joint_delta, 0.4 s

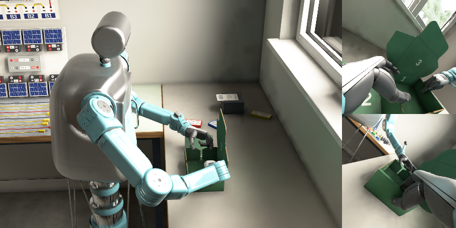R joints 55 39 -70 85 110 -51 -73, 446 -89 854, 0 27 -96, -5 96 27, 1, tips 15 33 124, 16 56 126, 7 42 67. L joints 0 33 -23 100 116 -25 -7, 423 107 886, 5 -98 -18, -100 -5 2, 40, tips 13 -9 124, 14 -85 125, 6 -43 74. Torso joints 337. Base. Camera 349 -1428 1898, -3 88 -48, 100 3 -2

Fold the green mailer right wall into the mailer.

R498492494488497497499499t501511497i502488495m500502497 L492550515547503509547510t501507500i501494500m500500500 B500500500
